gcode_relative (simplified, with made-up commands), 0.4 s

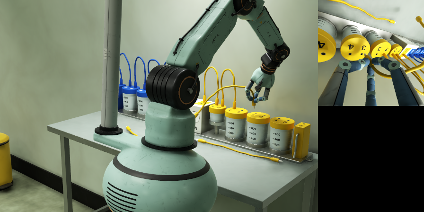R 619 87 214, 19 44 -88, 17 86 47, 7, tips 0 -12 144, 11 5 145, -10 5 145. Base. Camera -970 -802 676, 72 64 -27, 67 -75 0

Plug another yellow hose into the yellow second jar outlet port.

G91 G1 X20.6 Y-4.1 Z-6.6 A3.1 B1.6 C9.2 S16.7
